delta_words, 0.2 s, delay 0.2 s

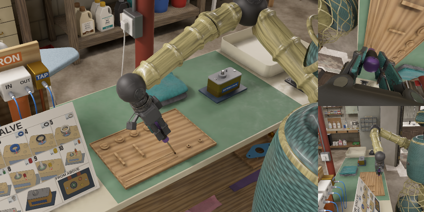R 23 879 1041, 38 89 26, -54 -2 84, 31. Base. Camera 1043, 2 60 80, 100 -3 0

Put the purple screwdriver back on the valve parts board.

R right 1 down 2 away 1 tipnear 1 ccw 3 tipright 1 close 5 B500500500
